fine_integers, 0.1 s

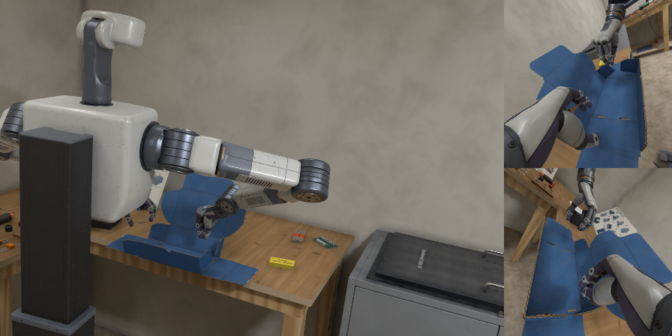R 431 -180 955, 21 9 -97, 55 82 20, 0, tips 15 41 124, 24 50 125, 6 50 125, -10 41 62, -21 39 56. L 459 65 949, -2 -33 -94, -48 83 -28, 53, tips 15 -13 125, 24 -81 125, 6 -81 125, -10 -40 66, -22 -39 60. Base. Camera -1101 -704 1630, 94 24 -26, 27 -96 10
43131,-17995,95512,8762,28218,2250,0,1513,4149,12396,2385,5005,12534,613,4980,12506,-960,4059,6237,-2061,3938,5592,45870,6461,94905,7301,-29087,4828,5276,1479,-1289,12475,2354,-8060,12543,610,-8071,12521,-979,-4015,6568,-2156,-3925,5963,0,0,0

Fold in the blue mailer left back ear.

43891,-15630,93901,7559,28226,966,0,1581,4445,12325,2301,4723,12434,577,4820,12440,-960,4107,5990,-2038,3932,5475,48713,9226,94629,10671,-26213,5676,4760,1484,-1804,12425,2355,-7705,12543,610,-7760,12519,-984,-4013,6576,-2138,-3927,5974,-10,6,-1
